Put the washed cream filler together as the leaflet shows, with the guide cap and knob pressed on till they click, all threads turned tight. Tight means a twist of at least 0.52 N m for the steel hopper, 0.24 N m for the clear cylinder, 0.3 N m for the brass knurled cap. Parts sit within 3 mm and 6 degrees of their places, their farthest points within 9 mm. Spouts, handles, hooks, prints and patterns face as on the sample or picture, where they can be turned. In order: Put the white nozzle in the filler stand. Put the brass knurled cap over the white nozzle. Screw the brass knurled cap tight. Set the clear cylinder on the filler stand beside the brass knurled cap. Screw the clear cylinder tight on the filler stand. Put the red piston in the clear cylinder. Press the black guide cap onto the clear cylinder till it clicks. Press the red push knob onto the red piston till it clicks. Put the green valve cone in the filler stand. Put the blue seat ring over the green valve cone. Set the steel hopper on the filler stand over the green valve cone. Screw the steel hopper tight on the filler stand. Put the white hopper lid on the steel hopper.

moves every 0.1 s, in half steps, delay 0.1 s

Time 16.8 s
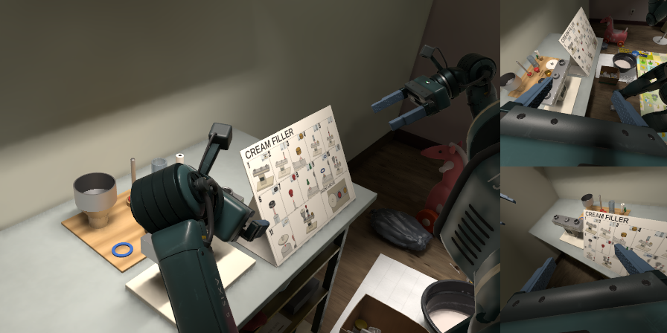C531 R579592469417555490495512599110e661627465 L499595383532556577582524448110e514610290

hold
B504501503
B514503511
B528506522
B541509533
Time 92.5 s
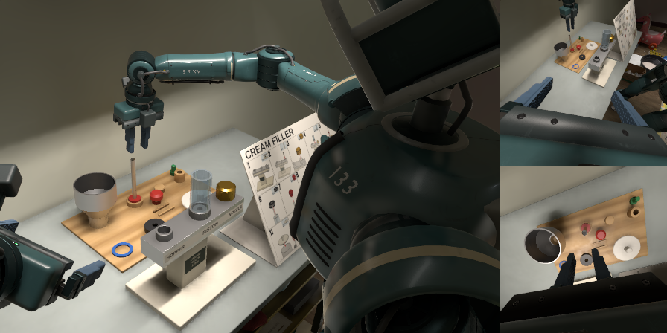C531 R436638490494600503569502573031e512579489 L444595353509556583593524474110e486609268

R481524520496500491500
R493514508
hold
hold
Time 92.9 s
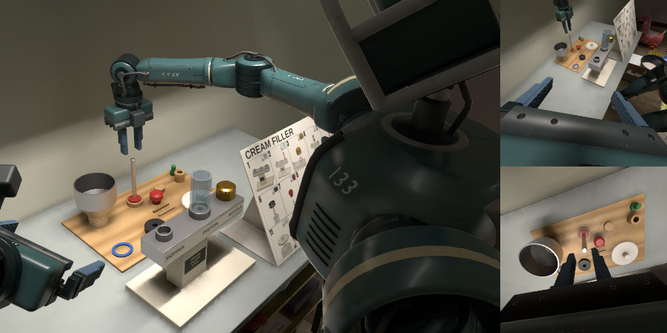C531 R432642495500600500569501573031e507581485 L444595353509556583593524474110e486609268

hold
hold
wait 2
R500512500
R502528499
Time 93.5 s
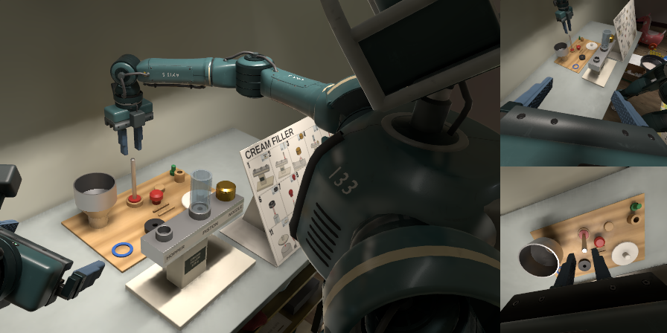C531 R432642495499600500569501573031e507581485 L444595353509556583593524474110e486609268

R502540499
R502546499
R500548500
R500546500502500499500
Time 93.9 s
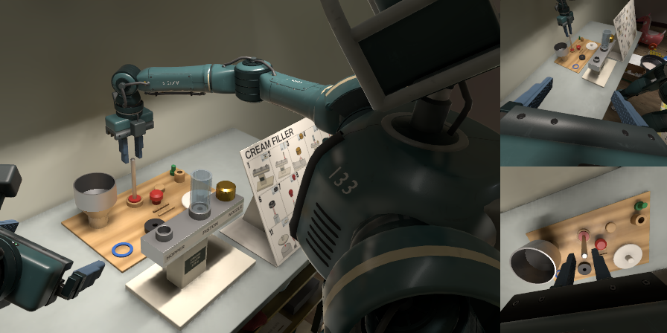C531 R433651494500600500569501573031e506585484 L444595353509556583593524474110e486609268

R500536500
R500526500
R500512500
R500504500
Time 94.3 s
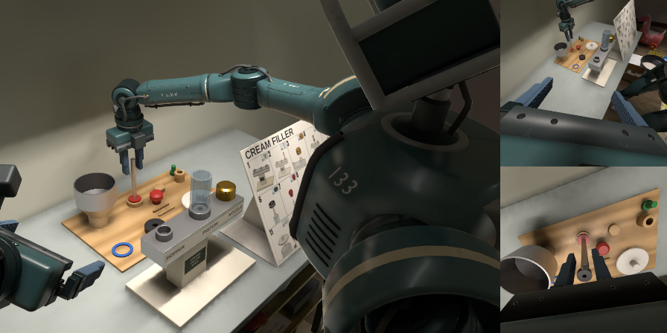C531 R432658494500600500569500573031e505588482 L444595353509556583593524474110e486609268

hold
R500500500500500500470
hold
hold
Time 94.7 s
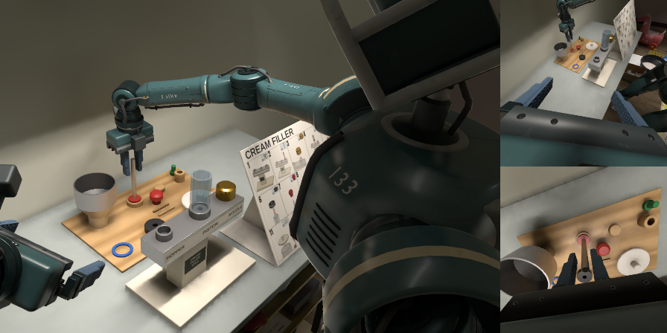C531 R432658494500600500569500573017e505588482 L444595353509556583593524474110e486609268

hold
hold
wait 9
R500484500
R502466499
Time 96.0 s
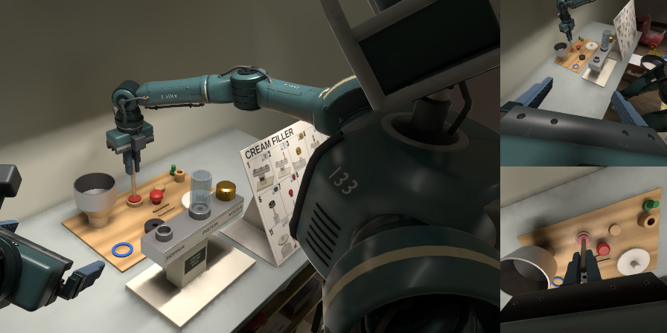C531 R432658494500600500569500573011e505587482 L444595353509556583593524474110e486609268

R503440496502498504500
R506422490503494507500
R514410478508488516500
R522408467513484523500
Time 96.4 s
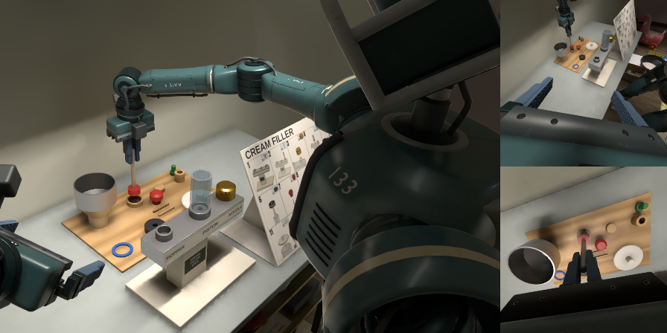C531 R434645493496600503567501575011e513581489 L444595353509556583593524474110e486609268

R529412458515480526500
R534416451516478528500
R540422444513476527500
R543424437511476523500
